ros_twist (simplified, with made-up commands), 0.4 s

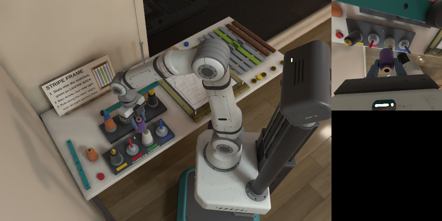R 425 -57 1008, -20 11 -97, -55 -84 1, 41. Base. Camera 213 562 1998, 9 -57 -82, -99 -10 -4

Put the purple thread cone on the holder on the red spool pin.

twist: {linear: {x: 0.100, y: 0.091, z: -0.025}, angular: {x: 0.00, y: 0.00, z: -0.31}}
gripper: {position: 0.031}
cmd_vel: {linear: {x: 0.000, y: 0.000}, angular: {z: 0.000}}
